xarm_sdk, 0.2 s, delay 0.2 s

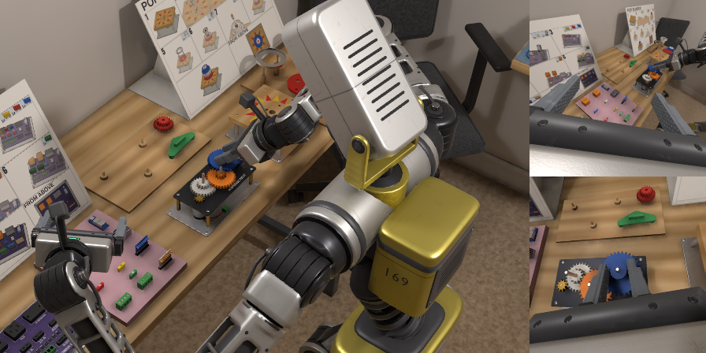R 433 -89 943, 70 15 -70, 21 -98 0, 29. L 380 355 1147, 55 -75 -36, -82 -57 -6, 110. Base. Camera -392 998 2235, 39 -59 -70, -80 -59 5
right.set_servo_cartesian([433.0, -88.8, 942.5, -179.7, -45.5, 11.9])
right.set_gripper_position(221)
left.set_servo_cartesian([379.8, 355.4, 1147.1, -171.0, -68.4, -63.3])
left.set_gripper_position(850)
base.move(0.0, 0.0, 0.0)

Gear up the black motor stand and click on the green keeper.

right.set_servo_cartesian([460.3, -93.2, 961.3, -179.3, -39.8, 10.9])
right.set_gripper_position(248)
left.set_servo_cartesian([379.9, 355.4, 1147.4, -171.0, -68.4, -63.3])
base.move(-0.2, 0.0, 0.0)
